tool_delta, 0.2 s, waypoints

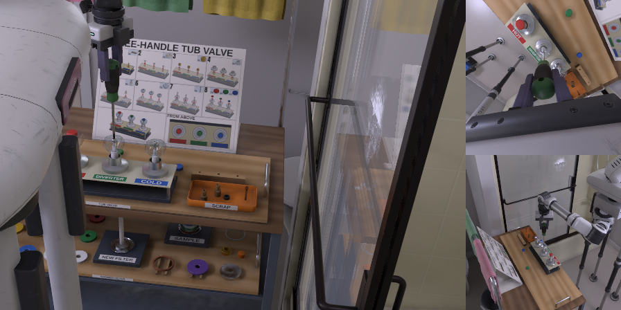R -241 537 1215, 0 100 -1, 51 1 86, 31. Base. Camera 1700, 3 52 85, 100 -7 0

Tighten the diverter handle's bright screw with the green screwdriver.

R500500502500501498491 B500500500
